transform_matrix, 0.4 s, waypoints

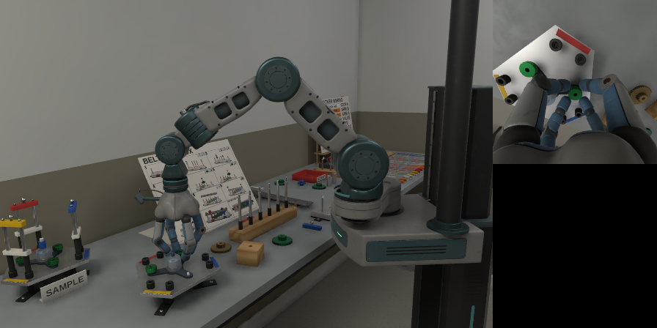R 579 123 82, 0 0 -100, -82 -57 0, 29, tips 0 -23 158, 24 0 157, 0 24 157, -24 0 158. Base. Camera 401 1010 492, 1 -98 -22, -100 0 -4
matrix: 0.565 -0.825 0.003 0.579 -0.825 -0.565 0.000 0.123 0.001 -0.002 -1.000 0.082; gripper: 0.029; thumb: 0.000 -0.023 0.158; index: 0.024 0.000 0.157; middle: 0.000 0.024 0.157; ring: -0.024 0.000 0.158
base: 0.000 0.000 0.000

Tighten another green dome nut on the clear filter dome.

matrix: 0.565 -0.825 0.003 0.579 -0.825 -0.565 0.000 0.122 0.002 -0.003 -1.000 0.088; index: 0.023 0.000 0.157
